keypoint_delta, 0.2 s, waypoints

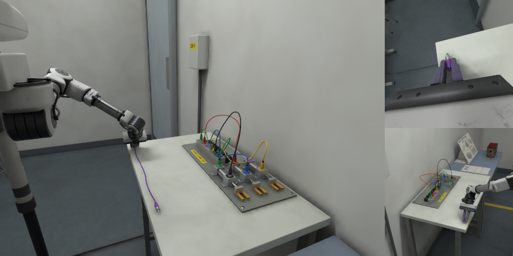R -309 469 1064, -27 72 63, 92 1 38, 12. Base. Camera 1335, 0 33 94, 100 -1 0

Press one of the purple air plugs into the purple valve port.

R499493500514501505492500496 B500500500
